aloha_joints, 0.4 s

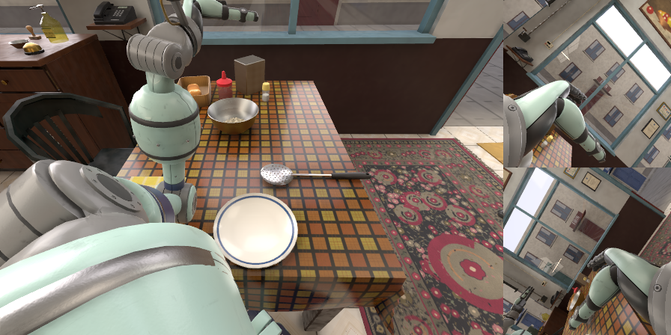R joints 11 17 2 117 -85 60 -140, 478 -96 980, -20 98 10, 98 20 5, 96, tips 15 -12 123, 21 106 124, 4 106 125, -13 107 122. L joints 24 30 37 142 21 -75 84, 458 467 1199, 98 -22 1, -20 -94 -29, 96, tips 15 12 123, 21 -106 124, 4 -106 125, -13 -107 122. Torso joints 308. Camera 104 59 1258, 50 52 -69, 72 -70 -1
[0.418, 0.526, 0.643, 2.477, 0.365, -1.317, 1.459, 1.00, 0.015, 0.012, 0.123, 0.021, -0.106, 0.124, 0.004, -0.106, 0.125, -0.013, -0.107, 0.122, 0.195, 0.294, 0.031, 2.034, -1.492, 1.048, -2.449, 1.00, 0.015, -0.012, 0.123, 0.021, 0.106, 0.124, 0.004, 0.106, 0.125, -0.013, 0.107, 0.122, 0.308]

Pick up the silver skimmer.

[0.419, 0.527, 0.644, 2.478, 0.365, -1.319, 1.460, 0.88, 0.015, 0.012, 0.123, 0.017, -0.106, 0.124, 0.004, -0.062, 0.110, -0.013, -0.065, 0.116, 0.195, 0.294, 0.030, 2.033, -1.492, 1.048, -2.448, 1.00, 0.015, -0.012, 0.123, 0.021, 0.106, 0.124, 0.004, 0.106, 0.125, -0.013, 0.107, 0.122, 0.308]
